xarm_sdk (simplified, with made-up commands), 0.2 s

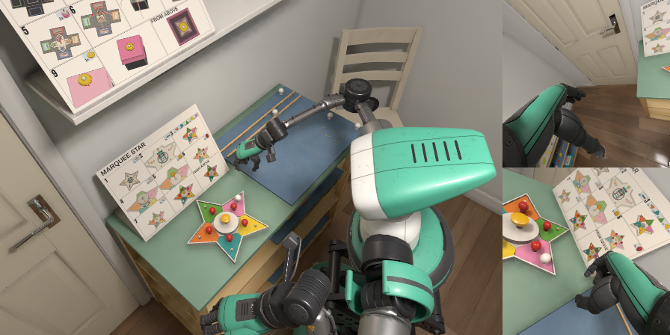R 509 -257 86, -1 -1 -100, 99 17 -1, 24, tips 15 19 124, 15 74 126, 6 43 73, -10 39 64, -21 39 59. L 382 371 427, 0 0 -100, -99 -16 0, 96, tips 15 12 123, 21 -106 124, 4 -106 125, -13 -107 122, -28 -104 102. Base. Camera 317 569 1158, 13 -61 -78, -98 -20 0
right.set_servo_cartesian([508.9, -257.5, 86.5, -179.5, 0.6, 99.5])
right.set_gripper_position(215)
right.move_thumb(14.8, 19.4, 124.1)
right.move_index(14.7, 73.9, 125.5)
right.move_middle(6.5, 43.4, 73.5)
right.move_ring(-9.6, 39.2, 64.3)
right.move_little(-21.1, 38.8, 59.4)
left.set_servo_cartesian([381.6, 370.6, 426.9, 179.9, -0.2, -80.6])
left.set_gripper_position(850)
left.move_thumb(15.0, 12.0, 123.1)
left.move_index(21.1, -105.7, 124.2)
left.move_middle(4.0, -106.2, 125.3)
left.move_ring(-12.5, -106.9, 121.5)
left.move_little(-28.1, -104.4, 102.2)
base.move(0.0, 0.0, 0.0)

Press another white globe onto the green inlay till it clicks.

right.set_servo_cartesian([502.1, -313.4, 86.1, -179.4, 0.6, 99.5])
right.set_gripper_position(216)
right.move_thumb(14.9, 19.3, 124.1)
right.move_index(14.4, 74.5, 125.1)
right.move_middle(6.4, 43.6, 73.6)
right.move_ring(-9.6, 39.8, 64.9)
right.move_little(-20.7, 38.9, 59.5)
left.set_servo_cartesian([381.5, 370.9, 426.9, 179.9, -0.2, -80.6])
base.move(-0.1, 0.0, 0.0)
